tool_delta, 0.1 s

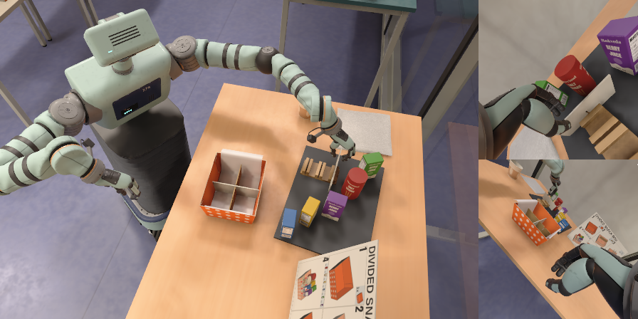R -320 830 470, 0 100 0, 99 0 -17, 14, tips 13 26 104, 17 53 105, 4 53 105. L 311 935 662, 0 100 1, -93 0 37, 18, tips 12 -24 104, 18 -55 105, 4 -54 106. Base. Camera 1023, -2 82 57, 100 2 0

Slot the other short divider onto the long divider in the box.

R500500500500500500499t500499500m500500500 L500499517500500500499t500500500i500500500
